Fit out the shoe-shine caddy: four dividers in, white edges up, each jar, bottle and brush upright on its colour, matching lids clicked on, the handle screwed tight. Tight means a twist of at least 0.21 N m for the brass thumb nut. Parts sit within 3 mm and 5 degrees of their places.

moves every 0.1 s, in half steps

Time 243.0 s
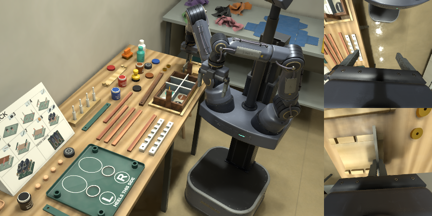C539 R557786724501600500409501541005e554678664 L567718552500600500582500442110e644672553

hold
hold
hold
R501474498
R500446494
R492428467500494500500
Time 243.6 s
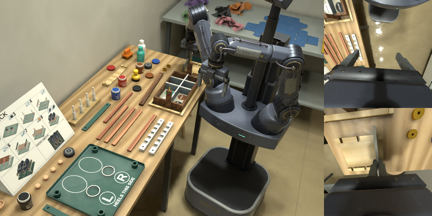C539 R557779723501600500408500540005e556676660 L567718552500600500582500442110e644672553

R481422436500484500500
R472440406499464502500
R467464388499448502500
R465484381500440500500e573480420
R463490377500436500500e571488429
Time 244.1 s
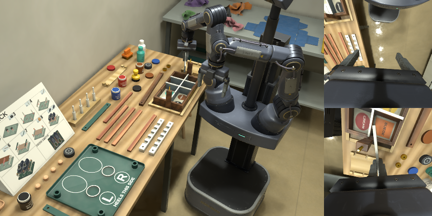C539 R548768695500600501400500499005e574667637 L567718552500600500582500442110e644672553

R463492377497438500500
R462494378497438500500
R461494375498436499500
R465494378497438500500
R463494377497438500500e551506496
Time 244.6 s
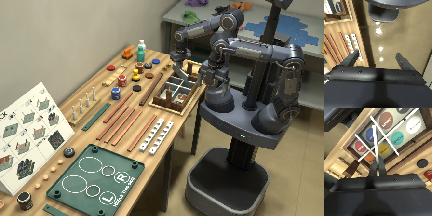C539 R538766662500600501417501444005e593666627 L567718552500600500582500442110e644672553

R463494377499438502500e535504509
R463502380497438500500e514500527
R465512386497442500500e488496539
R473526417497452500500
R486532451497466500500
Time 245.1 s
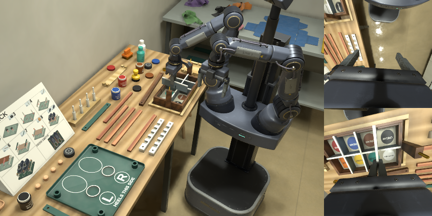C539 R529770635500600501455501411005e594666633 L567718551500600500582500442110e644672553

R494526479497482500500
hold
R500502500
R502500501
hold
hold
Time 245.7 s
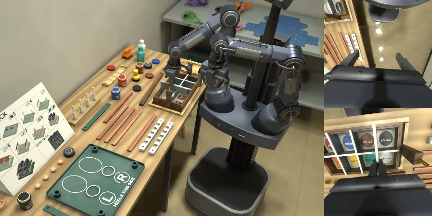C539 R529772633500600500459500409005e591666636 L567718552500600500582500442110e644672553

hold
R503506500
R504512501
R504516501
R502516501
